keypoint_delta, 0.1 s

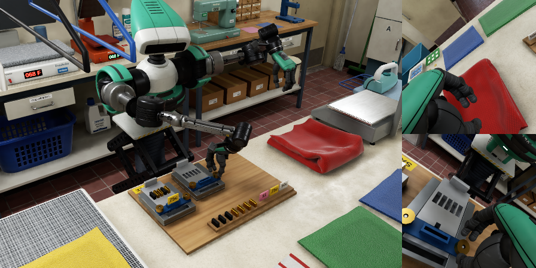R 68 799 1146, -1 100 0, -55 -1 84, 26, tips 15 26 124, 24 67 126, 6 68 125, -10 40 66, -21 39 59. L 334 606 1465, 1 100 -1, -67 1 74, 24, tips 15 -28 124, 24 -66 125, 7 -66 125, -10 -40 66, -22 -39 60. Base. Camera 870, 1 49 87, 100 -2 0

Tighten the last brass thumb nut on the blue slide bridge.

R500504500496501507505501492t500505500i500494500m500495500r500500500l501500499 L500500500t500500500i500499500r500500500l500500500 B500500500
